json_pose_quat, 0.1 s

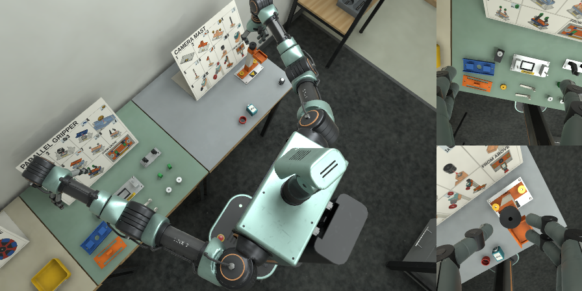R 494 -647 252, 1 -4 -100, -66 -75 3, 41, tips 0 -30 145, 12 29 147, -12 29 147. L 695 317 306, 0 0 -100, 0 -100 0, 126, tips 0 75 145, 12 -74 147, -12 -74 147. Base. Camera 156 247 1434, 16 -30 -94, -84 -54 3
{"right": {"position": [0.494, -0.647, 0.252], "rotation": [0.018, 0.936, -0.350, 0.010], "gripper": 0.041, "thumb": [0.000, -0.030, 0.145], "index": [0.012, 0.029, 0.147], "middle": [-0.012, 0.029, 0.147]}, "left": {"position": [0.695, 0.317, 0.306], "rotation": [0.001, -1.000, 0.000, 0.001], "gripper": 0.126, "thumb": [0.000, 0.075, 0.145], "index": [0.012, -0.074, 0.147], "middle": [-0.012, -0.074, 0.147]}, "base": [0.000, 0.000, 0.000]}

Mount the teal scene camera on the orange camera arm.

{"right": {"position": [0.485, -0.634, 0.253], "rotation": [0.077, 0.954, -0.287, 0.036], "gripper": 0.047, "thumb": [0.000, -0.033, 0.145], "index": [0.012, 0.032, 0.147], "middle": [-0.012, 0.031, 0.147]}, "left": {"position": [0.695, 0.318, 0.306]}, "base": [0.000, 0.000, 0.001]}
